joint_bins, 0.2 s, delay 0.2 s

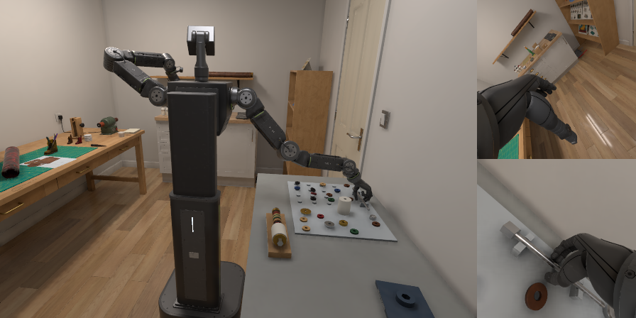R joints -12 36 75 50 13 -46 12, 88 -790 21, 0 0 -100, 3 -100 0, 27, tips 13 20 105, 20 59 105, 5 60 105, -9 34 55, -18 33 50. L joints -9 121 30 125 98 -62 52, 442 266 484, 0 0 -100, -100 0 0, 81, tips 13 10 103, 18 -89 104, 3 -89 105, -11 -90 102, -24 -88 86. Torso joints 833. Base. Camera -1213 -351 626, 94 13 -31, 14 -99 2

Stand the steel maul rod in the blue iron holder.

128 128 128 127 128 128 128 54 128 134 128 128 125 128 128 124 127 128 128 128 128 128 128 128 128 128 128 128 128 128 255 128 128 128 128 128 128 128 128 128 128 128 128 128 128 128 128 128 128 128
